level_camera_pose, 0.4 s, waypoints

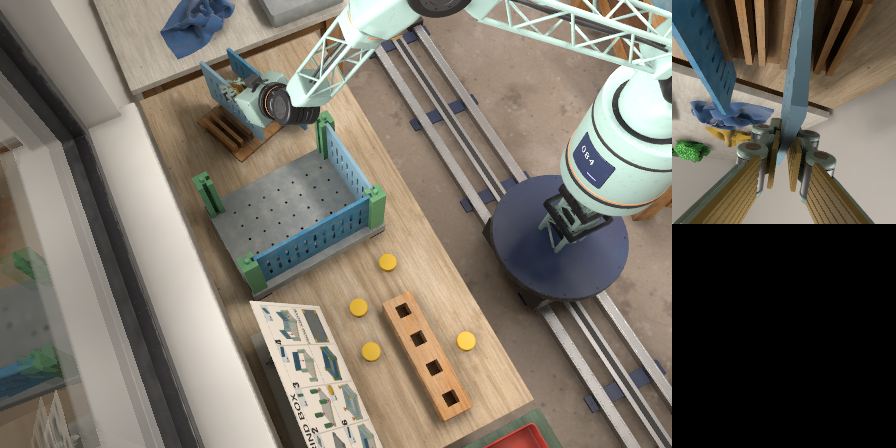R -324 1357 1000, -60 56 57, -69 0 -72, 8. Camera 1545, -2 92 40, 100 3 0
R419839500440556557431500428008

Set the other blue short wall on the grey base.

R423815472441557558430500429000
